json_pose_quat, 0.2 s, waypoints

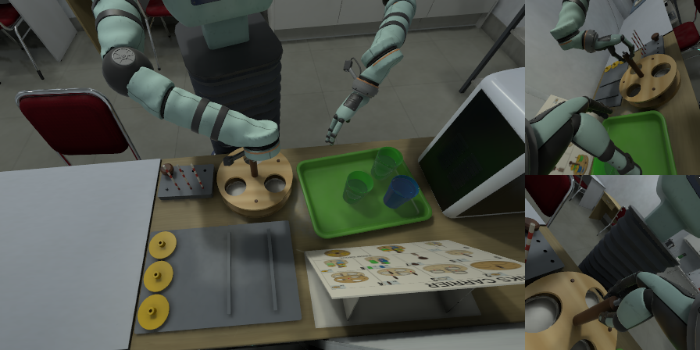R 406 -54 174, 0 0 -100, -99 14 0, 15, tips 12 26 104, 20 53 105, 5 52 104. L 433 198 203, 0 0 -100, -49 87 0, 81, tips 13 10 103, 18 -89 104, 3 -89 105. Base. Camera 829 -149 756, -51 14 -85, 33 94 -4
{"right": {"position": [0.406, -0.054, 0.174], "rotation": [0.001, 0.654, -0.757, 0.000], "gripper": 0.015, "thumb": [0.012, 0.026, 0.104], "index": [0.020, 0.053, 0.105], "middle": [0.005, 0.052, 0.104]}, "left": {"position": [0.433, 0.198, 0.203], "rotation": [0.002, 0.255, -0.967, -0.001], "gripper": 0.081, "thumb": [0.013, 0.010, 0.103], "index": [0.018, -0.089, 0.104], "middle": [0.003, -0.089, 0.105]}, "base": [0.000, 0.000, 0.000]}

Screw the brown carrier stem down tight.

{"right": {"position": [0.405, -0.055, 0.174], "rotation": [0.002, 0.455, -0.890, 0.000], "gripper": 0.000, "thumb": [0.015, 0.033, 0.102], "index": [0.019, 0.051, 0.104], "middle": [0.005, 0.051, 0.103]}, "left": {"rotation": [0.001, 0.255, -0.967, -0.002]}}
